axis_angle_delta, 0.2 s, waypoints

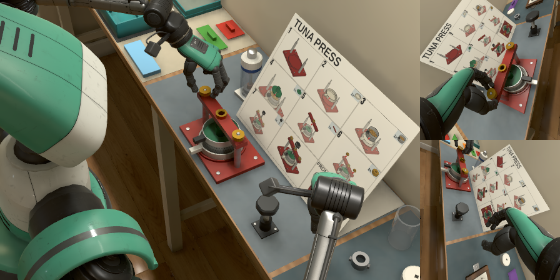R 465 -218 170, 0 -1 -100, 64 76 -1, 34, tips 15 22 124, 23 71 126, 6 71 125, -10 40 66, -21 39 60. L 461 229 124, 0 0 -100, -74 67 0, 32, tips 15 -24 124, 24 -70 125, 6 -71 126, -10 -40 65, -21 -38 58. Base. Camera 19 -672 1041, 30 60 -74, 89 -46 -1

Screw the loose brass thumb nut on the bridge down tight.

right position: 0.0 0.0 0.0; gripper: 3.4; thumb: 0.0 -0.1 0.0; middle: 0.0 0.0 -0.1; ring: 0.0 0.1 -0.1; little: 0.1 0.0 -0.1
left position: 0.0 -0.1 0.0; rotation: 0.00 0.00 1.00 23.0; gripper: 3.2; thumb: 0.0 0.0 0.0; middle: 0.0 0.0 0.0; ring: 0.0 0.0 0.0; little: 0.0 -0.1 0.0
base: 0.0 0.0 0.0
